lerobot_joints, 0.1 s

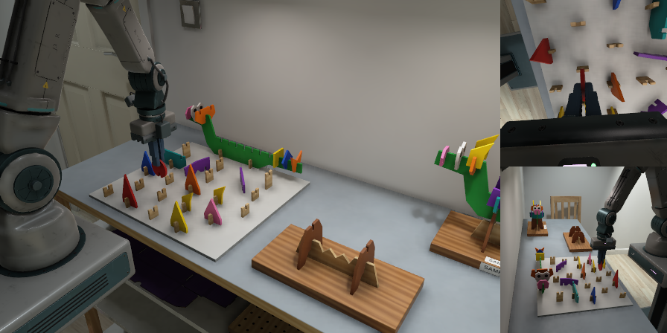R joints 5 22 16 128 -11 32 -67, 440 59 129, 0 0 -100, 100 -7 0, 5. Torso joints 519. Base. Camera -261 -702 653, 73 49 -48, 55 -83 -2
{"j1.pos": 5.0, "j2.pos": 21.6, "j3.pos": 15.8, "j4.pos": 127.8, "j5.pos": -10.7, "j6.pos": 32.0, "j7.pos": -67.4, "grip.pos": 4, "t1.pos": 519.4, "forward.pos": 0.0, "left.pos": 0.0, "turn_left.pos": 0.0}

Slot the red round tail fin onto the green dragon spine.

{"j1.pos": 6.6, "j2.pos": 19.6, "j3.pos": 15.7, "j4.pos": 124.3, "j5.pos": -8.4, "j6.pos": 37.3, "j7.pos": -66.7, "grip.pos": 0, "t1.pos": 519.4, "forward.pos": -0.1, "left.pos": 0.0, "turn_left.pos": 0.0}
